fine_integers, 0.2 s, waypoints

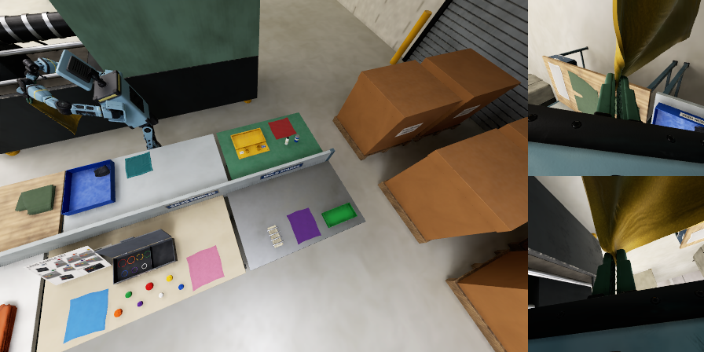R 634 -185 569, 62 0 -79, 14 98 11, 4. L 632 64 567, 61 -1 -79, -76 26 -59, 5. Base. Camera -852 2021 1829, -20 -40 -90, -94 35 6
63367,-18491,56882,2204,24695,828,437,63210,6447,56695,-15643,20426,-5433,470,0,0,0

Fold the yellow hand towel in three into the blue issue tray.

63233,-18483,56937,2192,24685,829,615,63063,6474,56747,-15648,20412,-5445,618,2700,5,-11
